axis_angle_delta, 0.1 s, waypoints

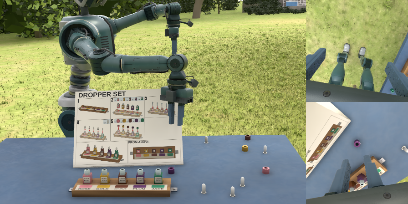R 477 -603 187, -6 -8 -99, 83 -55 0, 26. L 461 62 351, 0 0 -100, 0 -100 0, 110. Base. Camera 520 -1946 612, -9 96 -25, 100 8 -4

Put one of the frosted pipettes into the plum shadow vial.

right position: 2.1 7.2 8.2; rotation: -0.09 0.03 1.00 28.1
left position: 0.0 0.0 -0.1
base: 0.0 0.0 0.0
